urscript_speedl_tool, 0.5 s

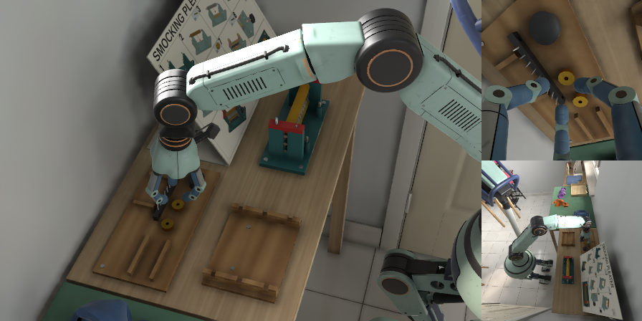R -169 997 847, -12 99 4, 18 7 -98, 35, tips 0 -25 147, 22 13 147, -22 13 147. Base. Camera 1051, -3 73 68, 100 4 0

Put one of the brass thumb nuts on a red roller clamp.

speedl(in_tool([0.013, 0.006, 0.064, 0.00, 0.00, 0.00]), a=5)
rq_move(209)
set_thumb([0.000, 0.004, 0.001])
set_index([-0.003, -0.002, -0.001])
set_middle([0.005, -0.002, 0.000])
set_base([0.000, 0.000, 0.000])
